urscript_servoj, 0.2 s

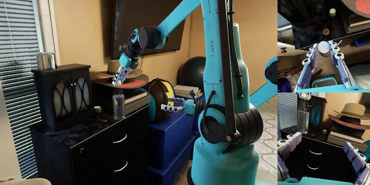R joints -47 73 138 90 53 90, 438 557 151, -17 98 0, 98 17 0, 116. L joints 60 14 116 -17 59 -149, 278 742 279, 3 57 -82, 100 -6 0, 30. Torso joints 432. Camera -428 120 498, 78 55 -29, 57 -82 0
servoj([-0.8182, 1.2744, 2.4073, 1.5714, 0.9262, 1.5686]) # right
rq_move(0) # right
servoj([1.0536, 0.2399, 2.0308, -0.2954, 1.0313, -2.5970]) # left
rq_move(190) # left
set_torso([0.432])

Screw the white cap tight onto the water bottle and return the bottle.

servoj([-0.8181, 1.2738, 2.4081, 1.5721, 0.9263, 1.5681]) # right
servoj([1.1739, 0.2874, 2.0336, -0.2761, 1.0132, -2.6418]) # left
rq_move(215) # left
